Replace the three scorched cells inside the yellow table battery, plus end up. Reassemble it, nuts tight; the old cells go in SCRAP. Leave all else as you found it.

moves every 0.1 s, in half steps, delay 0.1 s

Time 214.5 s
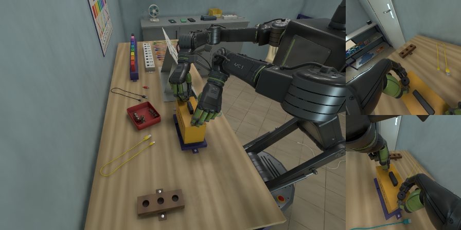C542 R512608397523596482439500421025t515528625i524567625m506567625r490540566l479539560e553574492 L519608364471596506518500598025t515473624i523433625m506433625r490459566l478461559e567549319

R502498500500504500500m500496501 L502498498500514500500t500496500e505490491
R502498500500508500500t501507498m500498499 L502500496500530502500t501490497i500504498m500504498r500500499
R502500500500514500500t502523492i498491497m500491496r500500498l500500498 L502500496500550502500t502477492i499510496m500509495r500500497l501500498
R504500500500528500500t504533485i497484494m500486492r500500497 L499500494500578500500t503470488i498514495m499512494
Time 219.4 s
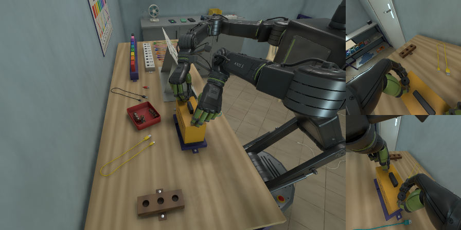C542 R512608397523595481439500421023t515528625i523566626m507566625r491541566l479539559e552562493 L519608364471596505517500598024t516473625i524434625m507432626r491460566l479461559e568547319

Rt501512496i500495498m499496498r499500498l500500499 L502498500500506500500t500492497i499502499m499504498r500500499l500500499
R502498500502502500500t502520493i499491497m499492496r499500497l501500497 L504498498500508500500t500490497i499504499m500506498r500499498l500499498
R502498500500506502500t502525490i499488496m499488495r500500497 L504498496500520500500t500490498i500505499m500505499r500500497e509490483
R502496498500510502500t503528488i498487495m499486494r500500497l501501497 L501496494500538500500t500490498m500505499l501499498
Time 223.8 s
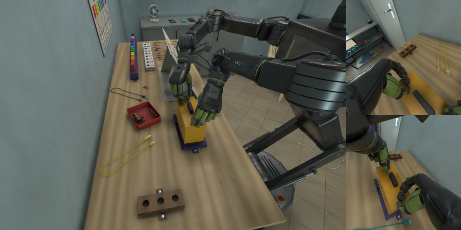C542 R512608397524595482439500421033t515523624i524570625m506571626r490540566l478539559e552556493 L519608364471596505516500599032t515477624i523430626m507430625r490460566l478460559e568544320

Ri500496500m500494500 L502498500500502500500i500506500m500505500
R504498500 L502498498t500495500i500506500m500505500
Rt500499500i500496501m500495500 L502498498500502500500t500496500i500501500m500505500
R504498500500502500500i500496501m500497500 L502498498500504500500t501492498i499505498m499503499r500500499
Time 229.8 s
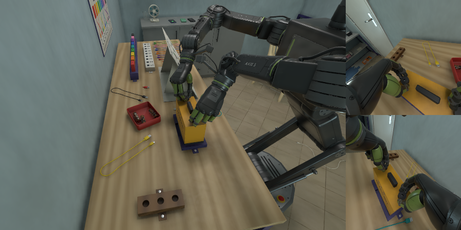C542 R513608398520596478427500431017t515531624i524562624m506565625r490541562l479539555e553550494 L519608364477596518561500579017t516469624i524436625m506436624r490460561l479461556e575539309

R504498502502554498500t502524491i498490497m500487495r500500497l500500498 L499496492500602500500t502473489i498513496r500500497l500500498e564506408
R504498502502560498500t502521493i498492498m500489496l500501498e497486492 L497496494500596500500t501476490i498511496m499511495l500500498e557512424
R506498501502566498500t502518494i499493498m500490496r500501497l500501498 L498496496500588502500t500478492m499510496r500499497l500500498
R504498502502574500500t501516495i499494498m499491497 L498498498502580502500t500480493i498510497m500509497l500499498e535500465
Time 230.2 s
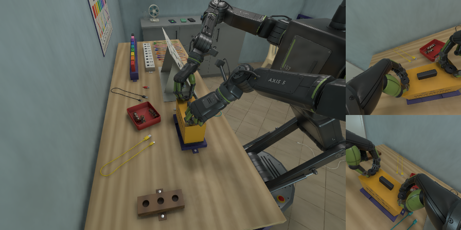C542 R513608398511596473407500462018t515531624i523563625m506565625r490540559l479540553e554546493 L519608364493596528596499527018t516469624i524436625m506436624r491460559l479461554e584540296

R506498501502580500500t501514495l500501499 L498498498502572500500t500481493i498509497
R506498501502584498500t501514496i499495499r499501499l500501499 L498498498500564500500m500508497r499499499l500499499
R506500501502588498500t501516495i499494498l500501499e470492416 L498498500500556502500t500482493i499509497l500499499
R506500499502600498500t502519494i499493498m500489496r500501499l500501499 L498496500502550502500t500481493i499510497m500509496r499499499
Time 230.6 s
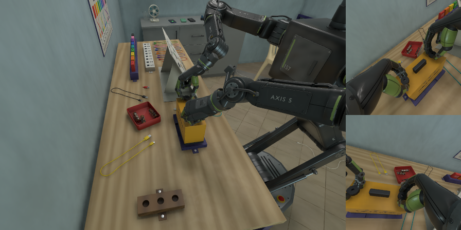C542 R513607397491596472404500529019t515530624i523563625m506564625r490542557l478541551e548544479 L519608364509596527596499472018t516469624i523436625m506436624r490458557l478459552e589541290

R506498499502606498500r500501499e475498384 L498496500502544500500t500478492i499511497m500510496r500499499l500499499
R506498499502596498500 L500496500502534500500t501475490i498512496m500512495r500499499
R506498499502576498500 L500496502500524500500t501473490i498514496m500514495
R504498500502542498500 Lr500499500
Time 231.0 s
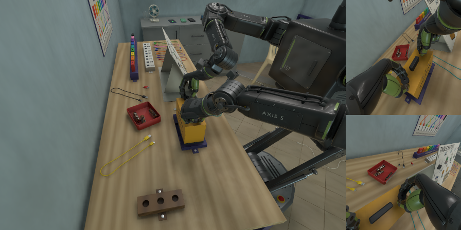C542 R513607397476595482439500580018t515530624i524562625m506564625r490543556l478542551e544545462 L518608364515595526587500450018t516469624i524436625m506436624r490457556l478458551e588547289

R504498502 Lm499513495
R504498502500502500500 Lt500475491i498512496m499512495
Rt501518494i499494498m499490496 Lt500478492i498510496m499510496
Lt500481494i498509497m499509497
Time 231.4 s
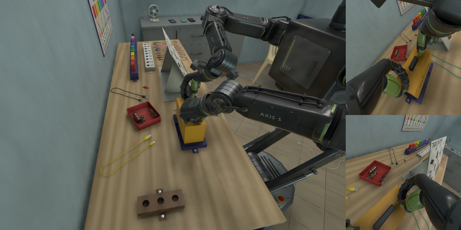C542 R513607397474596486450499586018t515530624i524563625m506564625r490543556l478542551e544546456 L518608364516596525585499448018t514470624i524437625m506436625r490457556l478458551e588548290

Lt500483495i498508498
Rt501517495m500491497 Lt500484495i499507498m500508497
Rt500508498i499497499m500495498 Lt500492498i500504499m500504499
R502498502498496500500t500499500i500501500m500501500 Lt501500500i500500499m501500500
R500498504498478500500t500498500i500502500m500502500 L502498500500496500500t500502500i500498500m500498500
R500498504498450500500t500496500i500504500m500504500e505490552 L504498500500488500500t500504500i500496500m500496500
R499498506498424500500t499494500i500505500m500506500r500499502l500499502 L504498502500476500500t500506500i500494500m500494500r500502502l500501502e506470501
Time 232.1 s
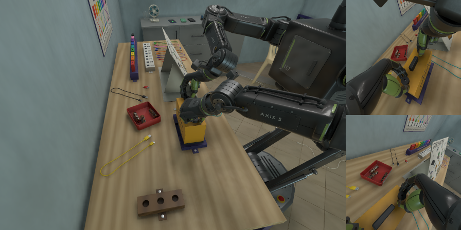C542 R513607397476596483440500580022t516528624i524565625m506566625r490543556l478542551e544545462 L518608363515596525586499450023t515472624i524435625m506434625r490457556l478458551e588547289

R497498506498402500500r500499504l500499503e520492605 L504498502500464500500i500494500m500494500r500503504l500501503
R497498506496396502500t500498500r500497505l501498506 L504498502500454500500t500502500i500498500r500502507l501502506e505464508
R498498504496402502500i500501500m500502501r500499506l500499504 L506498501500448500500m500499500l500500504e502488502
R498498502498410502500l500500502 L506500501500444500500m500501500r500500504l500500502
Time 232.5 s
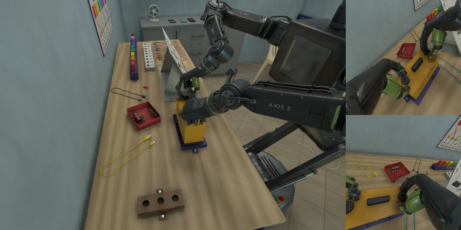C542 R513607397493596472403500523032t515523624i524569625m506571625r490540561l478540555e549545483 L519608363508596528597499476033t515477624i524429625m506427625r490460562l478460555e590541290

R496498500498416502500r500501503l500500502e526508562 L504500500500434500500m500502500l500500502
R496500498496422500500m500500501r500500502e522496542 L504498500500426500500r500500502
R498500498496428500500r500500502 L504498502500420500500r500500502
R498498500498434500500l501500501 L504498504500410500500l501500501
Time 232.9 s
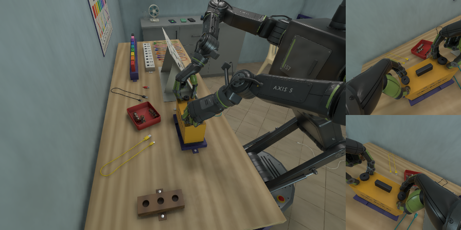C542 R513608397509596473405500470032t515524624i524570625m506570625r490541565l478540558e553545491 L519608363495596529598499518032t515477624i524430625m506429625r490460564l478460558e587540292

R498498500498442502500l501500501e498514502 L505498506500404500500
R498498498496448502500 L505498506500396500500
R500498498496458502500l500499501 L507500505500394498500l500501501e439502602
R502500500498468500500 L507500505500406498500
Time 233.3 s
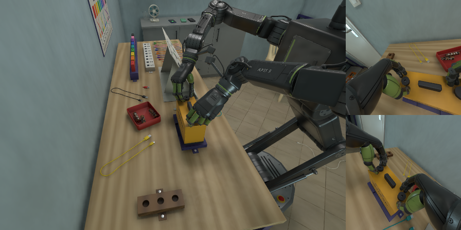C542 R512608397520596479427500432032t515524624i524570625m506571626r490541566l479540559e553548493 L519608364477595519564500577032t515477624i524430625m506429625r490460566l479460559e576539307

R504500498500480500500 L507498505500430498500
R504500498500490500500 L506500501500464498500
Rm501500499
hold
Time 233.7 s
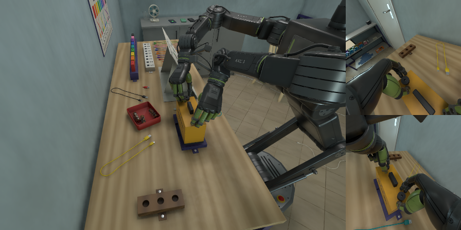C542 R512608398523595481439499421032t515524624i524570625m506571626r490541566l478539559e552552493 L519608364471595505517500599032t515477624i524430625m506429625r490460566l479461559e568541321

R504498498
L502498500500500500500
Rt500503500i500498500m499497500 Lt500497500i500503500m500503500
Rt500505500i500496500m499496500 Lt500495500i500504500m500505500
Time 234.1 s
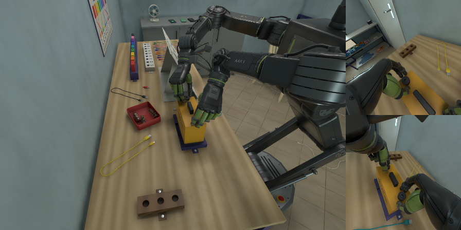C542 R513608398524595481439500421031t515524624i524570625m507570625r490541566l478539559e552552493 L519608364471596505517500599032t515476624i524430625m506430625r490460566l479461559e568541321

Lt500495500i500504500m500505500
Rt500504500i500496500m500496500 L502498500500502500500t500496500i500504500m500499500
R502498500t500499500i500496501m500496501 L502498500500504500500t500499500i500502500m500501499
R502498500500502502500t500502499i500501500m500501500 L502498500500506500500t501493498i499502499m500505498r500500499
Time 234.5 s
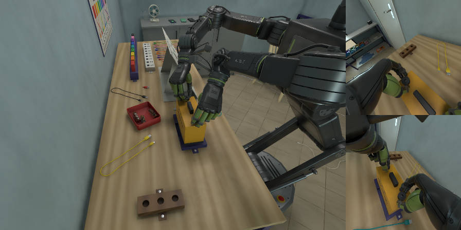C542 R513608398523595482439500421023t515527625i524565625m506565625r490541566l478539559e552552493 L519608364471596505518500598024t515472625i524434625m506431626r490460566l479461559e568541321

Rt501516495i499495498m500495497r500500499l501501499 L502498498500510500500t501493498i499503499r500500498l500499498
R502498500502506500500t503530489i498488495m499489494r500500497l501500497 L502498496500528500500t501492498i499504499m500505499r500500497
R502496498500514500500t505539482i497482493m499483492l501500497 L500498496500548500500t500492498i499506499l501499498e520488458
R502496498500526500500t505538482i497481493m499482492r500500497l501500497 L499498494502574500500t500490497m500504499r500499498l501500498
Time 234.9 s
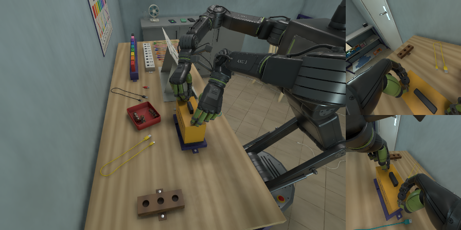C542 R513608398523596481437500422019t515530623i524564625m506565624r490541565l479539558e553551493 L519608364472596508528500596020t515470624i524434625m506436624r490460564l478460558e569541318

R502496498500538500500r500500497l501500498 L499498494502596500500t500489497i499507498e554494407
R504498500502548498500t504534484i498483494m500483493l500500498 L499498494500602502500t501488497i499508498m499505499r500499498l500500498
R504498502502554498500t503530487i499486495m500486494r500500497l500500498 L500498496500596502500t501487496m499506498e559510418
R502498502502560498500t503528489i499488496m500487495l500500498e497484486 L498498498500590500500t501485496i499509498m500506498r500500498
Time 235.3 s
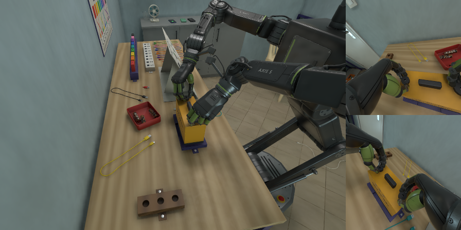C542 R513608398517596476419500441017t515531624i523563624m505564624r490540561l479539555e554545493 L519608364483596523580499560019t515470624i523435625m506436624r490459562l479460556e579540302

R504498502502568498500t502520493i499492497m500490496r500501497l500501498 L498498498500584500500t501484495i499510497m500507497
R504498504502576500500t502516495i499494498m500492497r500501497l500501498 L498498500500576500500t501483495i499511497l500499499e530496471
R504498502502582500500t502517494 L498498500502568500500t502482494m500508497r500499499
R504498502502586498500t502519494i499492498m500491497r500501498l500501499 L498498500502560500500
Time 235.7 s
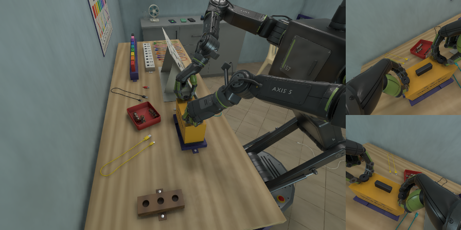C542 R513608397504596471401500486018t515531624i524563625m506565624r490541558l479540552e552542489 L519608364500596529600499502018t515469624i524435625m506437624r490459560l479460555e588540291

R506498501502592498500t502521492i498491497m500490496 L498498502502554502500t502480494i498512497m500509497r499499498l500500499
R506498499502602498500t503524491i498490497m500488496r499501499l500501499e474490390 L498498502500550502500t502479493i498513496l500500498
R506498499502604498500r499501499 L500496502500542500500t502483494i499511496m499508497r500499498l500499498
R506498499504592498500t504525491l500501500 L502498502500530500500t502486496i499509498m499506498r500499498
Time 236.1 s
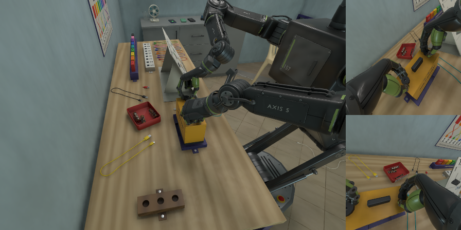C542 R513607397482595476420500560018t514531624i523563625m506565625r490542556l478541551e546541465 L518608363513596527591500458018t514469624i524435625m507437625r490458558l478459553e588546289

R506498501502566498500m499488495r500501500 L502498504500520500500t501488496i499508498m500505498l500499499
R504498502502532500500t504522492i499492497m499489495 Lt501488497
Rt503514496i499494498m500492497 Lt501489497m500504498r500500499
Rt503516495m500491497 Lt501489497i499507498
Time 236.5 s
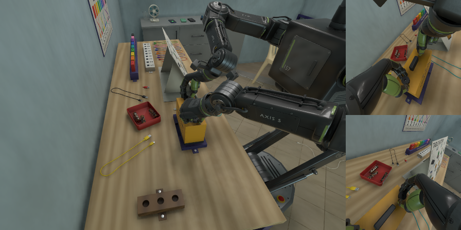C542 R513607397474596486449499586018t515531624i524563625m506565625r490543556l478542551e544543455 L518608364516595525585499447018t515470624i524435626m506437625r490457557l478458551e588549290

Rt502515495m500492497 Lt501489497
Rt501508498i499497499m500496499 L502498502t501494499i499504499m500502500
R502498502498498500500t500501500i500499500m500499500 Lt500499500i500501500m500501500
R502498504498484500500t500498500i500502500m500502500 L502498502500496500500t500502500i500498500m500498500e500490502
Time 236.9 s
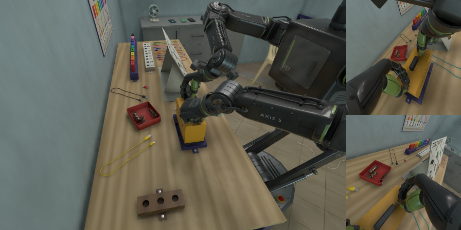C542 R513607397475596486449499586020t515530624i524564625m506565625r490543556l478542551e544543456 L518608364516595525585499448020t515470624i524435626m506436625r490457556l478458551e588549290

R500498504498456500500t500497500i500504500m500504500 L504498502498488500500t500504500i500496500m500496500
R499498506498430500500t500496500i500504500m500505500e509488572 L504498502498478500500t500506500i500495500m500494500r500501502l500500501
R499498506498406502500 L502498502500468502500m500494500r500502504l501502503
R499498506498396502500i500501500e524500610 L504498502500456500500m500497501r500501503l501502506e505466506
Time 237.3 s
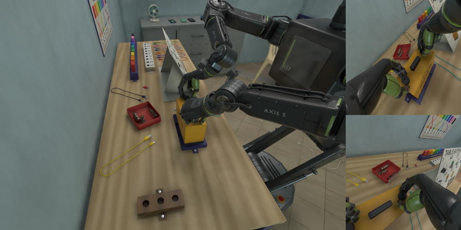C542 R513607397482596477421500561027t515526624i524568625m506570625r490543556l478542551e545541464 L519608363513596526591499458029t514475624i524430626m506431625r490458557l478458552e588545290

R498498504496402500500t500498500r500499501l500500501 L504498502500450500500i499500500r500501506l500501503e504484502
R496498502496410500500 L504498502500444500500l500500502e498504500
R496498500496416502500r500500501 L504500500500436500500r500501505l500500502
R498498498498420502500e522496546 L504500500500428500500r500500502
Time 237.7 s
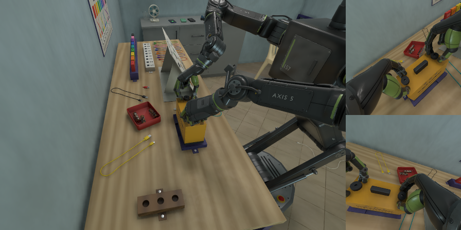C542 R513608398502596471400500495030t515524624i524568625m506570625r490542557l478542552e551542485 L519608364502596529600499495032t514477624i523429626m506429626r490459564l478460556e589541290

R498498500498426500500 L504498502500422500500r500500502
R496498498496434500500m500500501e507498513 L506498501502414500500l501500501e455488554
R496498498496442502500l500499500 L506500503502408500500
R498498498496448502500 L505500506500398498500e436490592
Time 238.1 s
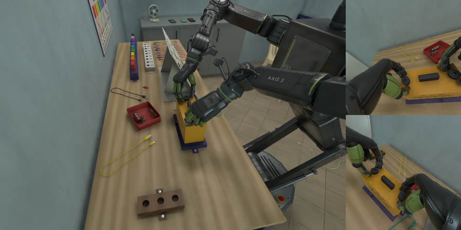C542 R513608397516596476416501445030t515524624i524568625m506570625r490543557l478542552e554542492 L519608363485595526586500552032t514477624i523429626m506429626r490459566l479460558e583540297

R500498500498454502500 L505500506500394498500l500501501
R500498500500464502500 L505500506498402498500
R502498500500476500500 L507500505498420498500e461510580
R504498498500488500500r500499501l501500501 L506498503500454498500
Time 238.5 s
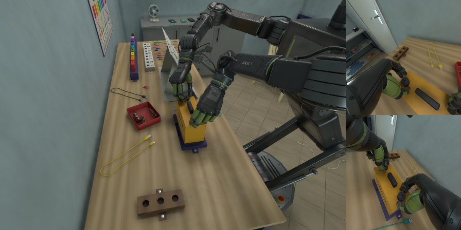C542 R512608398522596481436500423030t515524624i524568625m506570625r490543557l477541552e553548493 L519608364472595509530500595032t514477624i523429626m506429626r490460566l478461559e571540316

Rm500499500r500499502
Rl501500501
Rl500500501
Ri500501500m500501500r500500502l501498503 L502498498500500500500
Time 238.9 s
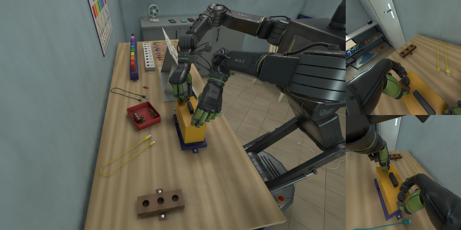C542 R513608398523596482439500421030t515524624i524568625m506569625r490542559l478541553e552550492 L519608364471596505517500599032t514477624i523429626m506429626r490460566l478461559e568541322

hold
Rt500505500i500497500m500495500r500499507l501499506 Lt501495500i500506500m500506500
Rm500495500 L502498500
R504498500i500496500m500495500r500499504l500500503 L502498500500502500500t500495500i500507500m500506500
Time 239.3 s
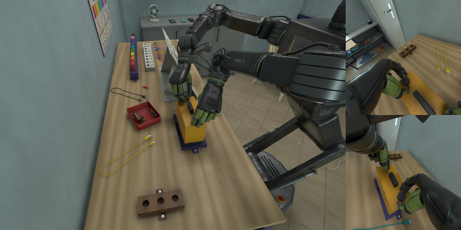C542 R512608398523596482439500421026t515526624i524567625m506567625r490541564l479539558e552550492 L519608364471596505517500599027t515474624i523433626m506432626r490460566l478461559e568541322

Rt500499500i500496500m500496500 L502500500500504500500t500496499i500503499m500503499
R502498500500502500500t501507499i500498500m500496499 L502500500500506500500t501493498i500503499m500505498r500500498l501500499
Rt503524492i498491497m500489495r500500497l500500498 L502500500502508500500r500500497l501500498
R504500500500506500500t505538483i497484494m499482491l501500497 L502498498502522500500m500505498
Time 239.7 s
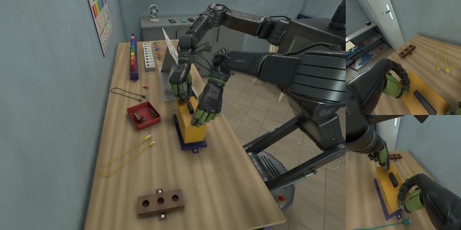C542 R513608398523596482438500421021t515528624i524564625m506564625r490540566l479539560e553550492 L519608364472596506520500598023t515473624i524436625m506433626r490460565l479461559e568541321

R504498500500510500500t504535484r500500497 L500498498500540500500r500500498
R502496498500520500500t503533485i498484494r500500497l501501497 L500498496500564502500t500493499i500503499m500504499
R502496498500534500500t503530487i498485494m500484493r500500497 L499498492502592502500t500492498i499505498m500503499l500499499e548492415
R504498498502546500500t502526490i498488496m500486495r500500497l500500498 L499498492500602500500t500491498i499506498m500504499r500499499e560496404
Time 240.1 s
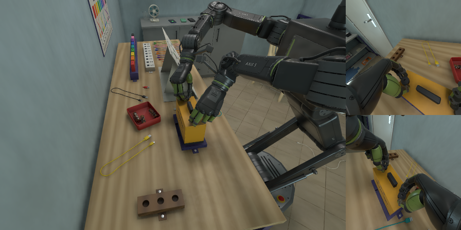C542 R513608398521596479430500429017t515531624i524563625m505564625r490540562l479540556e553548493 L519608364476596516554500584020t516471624i524436625m506436625r490460563l479461557e572540313

R504498500502552498500t501520493i499491497m500490496r500500497l500500498 L499496494500598500500t500490497r500499498l500499499e559506416
R504498500502556498500t501514496i499494499m500492498l500500498e499480488 L498498496500590502500t500489497i499507498m500504499l500500499
R506500501502564498500i499494498m500492497r500501497l500501498 L498498498502584502500t500488497m500505499
R506498501502572498500l500501498 L500498498500578500500t500487496i499508498m500505498l500500499e533500467
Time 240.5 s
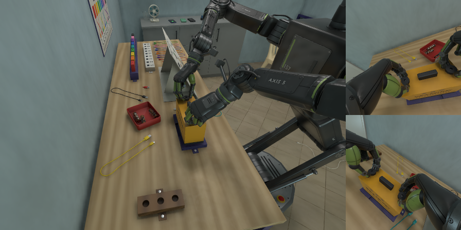C542 R513608398511596473408500461019t514530624i524563625m506564625r490540559l479540553e554540492 L519608364492596528596500528019t516471624i524436625m506437625r490459561l479460556e584540296

R506500499502578498500m500491497 L500498498500570500500t500486496m500506498r500500499
R506500499502584500500t503517495i499493498m500490497r499501499l500501499 L498498500502562500500t500485496i499509498
R506500499502590498500t503520494i498492498m500490496e472490416 L498498500502556500500t500484495i498510497m499507497r500500499l500500499
R506500497502600498500t503520493m500489496r500501499 L498498500502550500500
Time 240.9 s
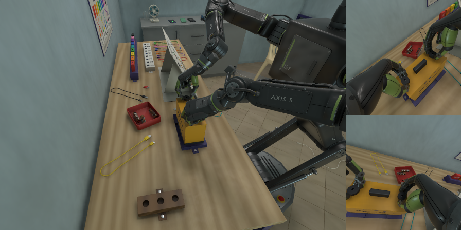C542 R513607398492596472404500527019t514530624i524563625m506564625r490542557l478542551e549538478 L519608364508596528596500473019t516470624i524436625m506437625r490459560l478460555e589542290

R506500497502606498500r500502499e477496382 L500498500500546500500t501482494i498511496m500508497r500499498l500499498
R508500497502598498500t503519494i499493498m499490497 L500498500500536500500t501481494
R506498495502580498500 L500496502500524500500t501480493i499512496m500508497r499499498
R506500497502546498500 L502496502500512500500t501479493i499513496m499509497l501500499
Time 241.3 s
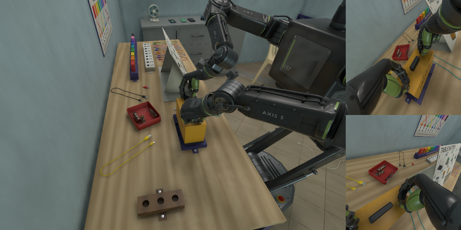C542 R512607397475595483443499582019t513530624i524563625m506564626r490543556l478542551e545539457 L518608364515596525586500449018t516470624i524436625m506437624r490458558l478459553e588548290

Rt504517495m500490496 Lt501481493i498512496m500508497r500499498
R504500502500504498500m500491496 Lt501485495i498510497m500506498l500499498
Rt504516495i499494498 Lt501485496i498509497
Lt501485496m500505498r500500499
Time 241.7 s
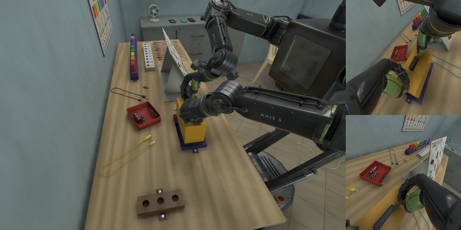C542 R513607397474595486449499586019t514530624i524563625m506564625r490543556l478542551e545540455 L518608363516596525585500448018t516471624i524436625m506437625r490457557l478458551e588548289

Ri499493498
Rt503518494i498492497m500490496 Lt501486496
Rt503519494i498491497m500489496 L502496504i499509498
Rt503520493
Rt503521493
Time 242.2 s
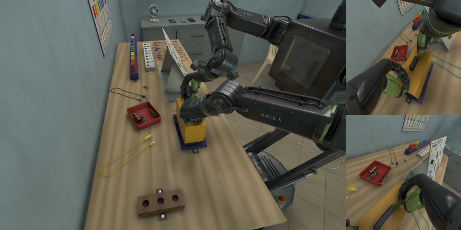C542 R513607397474596486449499586018t515530624i524563625m506564625r490543556l478542551e545540455 L518608364516596525585500448019t516471624i524436625m506437625r490457556l478458551e588548290

hold
Ri498490497m500488496 Lt500488497i499507498m500504499
hold
Rt501511497i499495499m500494498 Lt500494498i499504499m500502499
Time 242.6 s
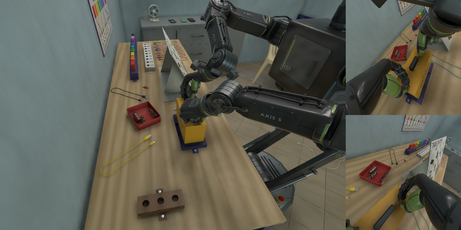C542 R513607397474596486449499586018t515531624i524563625m506564625r490543556l478542551e545540455 L518608364516596525585500448019t515471624i524437626m506437625r490457556l478458551e588548290

R502498502498496500500t499500500i500499500m499500500 Lt501500500i499500500m500501500
R500498502498480500500t500498500i500502500m500502500 L502498504500496500500t501502500i500498500m500498500
R500500504498454500500t500496500i500504500m500504500 L504498504500488500500t501504500i500496500m500496500
R499500506498428500500t500496500i500504500m500504500e509488574 L504498502500478500500t500505500i500493500m500494500r500501502l500501501e504470504
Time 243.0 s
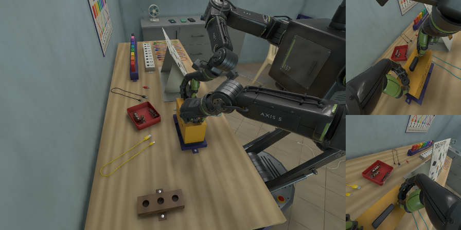C542 R513607397477596482436500577023t515528624i524566625m506566625r490543556l478542551e546539460 L518608364515595526587500451024t516474624i523434626m506435625r490457556l478458551e588547290

R497500506498406500500 L504498500500466500500t500503500i500495500m500494500r500502504l501503503
R497498506498398502500m500504501e522502610 L504498502498456500500m500497500r500501503l500501504e505462508
R499498506496402502500 L506498501498448500500r500501506l500501503e502488502
R498498504496410502500m501504501 L504498502500444500500t499500500l501501505
